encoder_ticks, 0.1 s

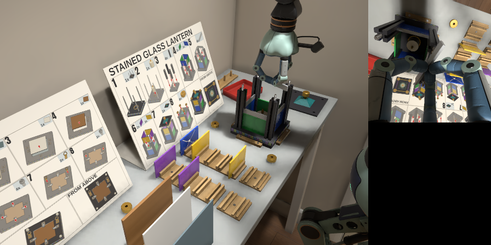R joints 1 -8 129 2 48 -68, 303 -1 980, 1 2 -100, 42 91 3, 1, tips 0 -12 133, 6 4 132, -6 4 132. Torso joints 216. Base. Camera 158 774 1396, 39 -71 -58, -89 -46 -3
2064,1959,3519,2074,2592,1270,1,0,-12,133,6,4,132,-6,4,132,216,0,0,2048

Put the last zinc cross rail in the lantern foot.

2173,1977,3479,2107,2622,1046,0,0,-5,129,-1,0,127,2,-1,126,216,0,0,2048
